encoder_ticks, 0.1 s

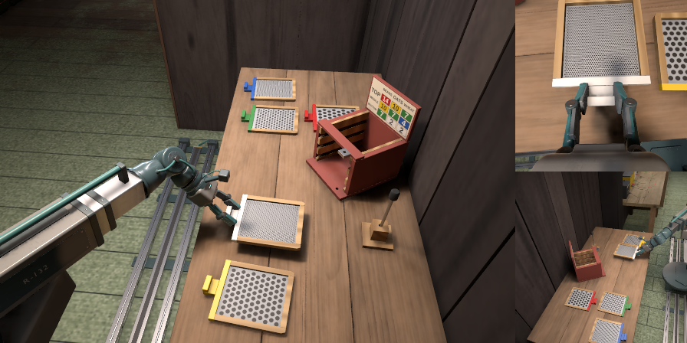R joints -60 84 20 75 -40 -69 73, 474 471 54, 66 -4 -75, -6 -100 0, 39. Torso joints 649. Base. Camera 618 -175 868, -8 71 -70, 99 10 -1
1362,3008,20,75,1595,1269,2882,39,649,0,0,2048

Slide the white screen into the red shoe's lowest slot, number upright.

1362,3008,21,75,1591,1279,2875,0,649,0,0,2048
